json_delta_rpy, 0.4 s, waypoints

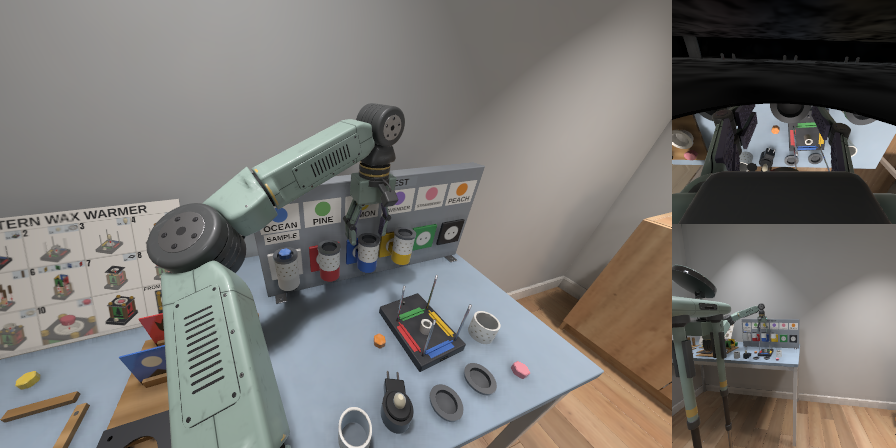R 662 -245 203, 5 1 -100, 1 -100 -1, 72. Base. Camera 242 -28 500, 82 -27 -51, -31 -95 0

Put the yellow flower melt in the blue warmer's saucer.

{"arm": {"position": {"x": -17.9, "y": 141.1, "z": 31.1}, "rotation": {"roll": -0.2, "pitch": 0.4, "yaw": 10.7}}, "base": {"forward": -0.1, "left": 0.0, "turn_left": 0.0}}
